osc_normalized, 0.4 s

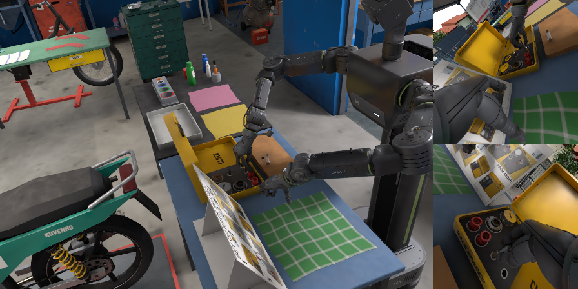R 578 -139 67, -1 3 -100, 93 38 0, 3, tips 12 30 104, 20 43 106, 5 47 105, -8 35 48, -18 34 44. L 577 143 125, 2 -1 -100, -57 82 -2, 81, tips 13 9 104, 20 -88 105, 6 -88 105, -8 -34 56, -18 -33 51. Base. Camera 968 960 993, -20 -80 -57, -94 32 -12

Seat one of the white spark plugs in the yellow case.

[0.004, 0.002, -0.046, 0.000, 0.000, 0.000, 1.00, 0.000, 0.000, 0.000, 0.000, 0.000, 0.000, 0.000, 0.000, 0.000, 0.000, 0.000, 0.000, 0.000, 0.000, 0.000, 0.000, 0.000, 0.000, 0.000, 0.000, 0.000, -1.00, 0.000, 0.000, 0.000, 0.000, 0.000, 0.000, 0.000, 0.000, 0.000, 0.000, 0.000, 0.000, 0.000, 0.000, 0.000, 0.000, 0.000, 0.000]
